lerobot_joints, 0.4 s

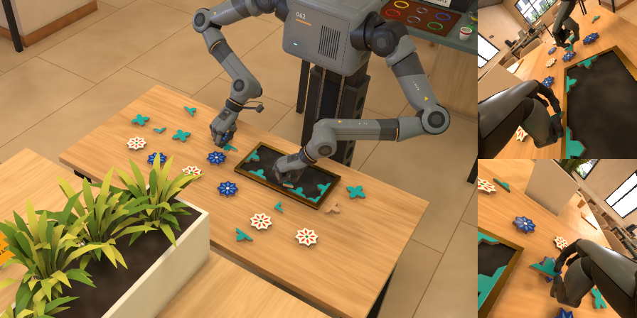R joints 13 62 -68 129 -6 -73 93, 408 -171 55, 1 -1 -100, 98 -18 1, 0, tips 17 34 107, 25 55 109, 6 45 64, -14 42 56. L joints 9 53 -45 124 45 -50 -6, 429 108 57, 0 0 -100, -50 86 0, 0, tips 17 -36 108, 25 -56 109, 6 -45 63, -14 -43 56. Torso joints 737. Base. Camera 1612 747 1364, -60 -43 -67, -60 80 3
{"right_j1.pos": 13.2, "right_j2.pos": 62.0, "right_j3.pos": -67.9, "right_j4.pos": 129.1, "right_j5.pos": -5.7, "right_j6.pos": -73.2, "right_j7.pos": 93.4, "right_grip.pos": 0, "right_thumb_x.pos": 17.2, "right_thumb_y.pos": 34.4, "right_thumb_z.pos": 107.5, "right_index_x.pos": 24.6, "right_index_y.pos": 54.6, "right_index_z.pos": 108.8, "right_middle_x.pos": 5.6, "right_middle_y.pos": 44.7, "right_middle_z.pos": 63.8, "right_ring_x.pos": -13.5, "right_ring_y.pos": 42.3, "right_ring_z.pos": 56.4, "left_j1.pos": 8.6, "left_j2.pos": 53.1, "left_j3.pos": -44.9, "left_j4.pos": 123.7, "left_j5.pos": 44.7, "left_j6.pos": -50.0, "left_j7.pos": -5.7, "left_grip.pos": 0, "left_thumb_x.pos": 17.1, "left_thumb_y.pos": -35.7, "left_thumb_z.pos": 107.6, "left_index_x.pos": 24.7, "left_index_y.pos": -55.8, "left_index_z.pos": 109.2, "left_middle_x.pos": 5.6, "left_middle_y.pos": -45.1, "left_middle_z.pos": 63.4, "left_ring_x.pos": -13.6, "left_ring_y.pos": -43.0, "left_ring_z.pos": 56.5, "t1.pos": 736.5, "forward.pos": 0.0, "left.pos": 0.0, "turn_left.pos": 0.0}

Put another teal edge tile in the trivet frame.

{"right_j1.pos": 11.5, "right_j2.pos": 47.0, "right_j3.pos": -79.9, "right_j4.pos": 129.4, "right_j5.pos": -18.9, "right_j6.pos": -87.2, "right_j7.pos": 95.0, "right_grip.pos": 0, "right_thumb_x.pos": 18.3, "right_thumb_y.pos": 40.5, "right_thumb_z.pos": 104.5, "right_index_x.pos": 24.6, "right_index_y.pos": 47.7, "right_index_z.pos": 104.7, "right_middle_x.pos": 5.6, "right_middle_y.pos": 44.8, "right_middle_z.pos": 63.8, "right_ring_x.pos": -13.4, "right_ring_y.pos": 42.3, "right_ring_z.pos": 56.3, "left_j1.pos": 9.6, "left_j2.pos": 45.8, "left_j3.pos": -46.7, "left_j4.pos": 121.4, "left_j5.pos": 35.2, "left_j6.pos": -53.2, "left_j7.pos": 2.4, "left_grip.pos": 0, "left_thumb_x.pos": 18.3, "left_thumb_y.pos": -42.6, "left_thumb_z.pos": 104.3, "left_index_x.pos": 24.7, "left_index_y.pos": -48.9, "left_index_z.pos": 105.0, "left_middle_x.pos": 5.6, "left_middle_y.pos": -45.2, "left_middle_z.pos": 63.4, "left_ring_x.pos": -13.5, "left_ring_y.pos": -43.1, "left_ring_z.pos": 56.4, "t1.pos": 736.5, "forward.pos": 0.0, "left.pos": 0.0, "turn_left.pos": 0.0}
